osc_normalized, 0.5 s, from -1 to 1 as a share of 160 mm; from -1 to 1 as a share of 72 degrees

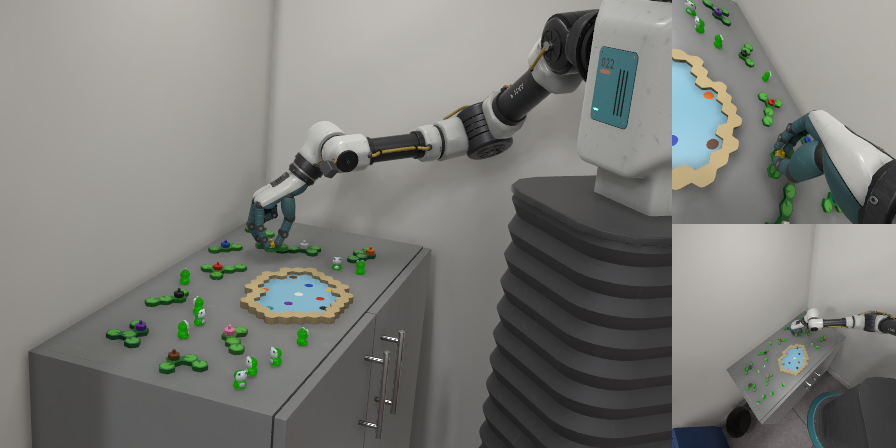R 424 -511 47, -1 0 -100, 99 -11 -1, 9, tips 16 34 124, 24 57 125, 6 59 125, -10 42 56, -22 41 51. Base. Camera 895 1029 607, -35 -89 -31, -94 34 7

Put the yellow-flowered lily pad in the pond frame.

[-0.037, 0.339, -0.003, 0.005, 0.002, 0.499, 1.00, 0.000, 0.000, 0.000, 0.000, 0.000, 0.000, 0.000, 0.000, 0.000, 0.000, 0.000, 0.000, 0.000, 0.000, 0.000, 0.000, 0.000, 0.000]
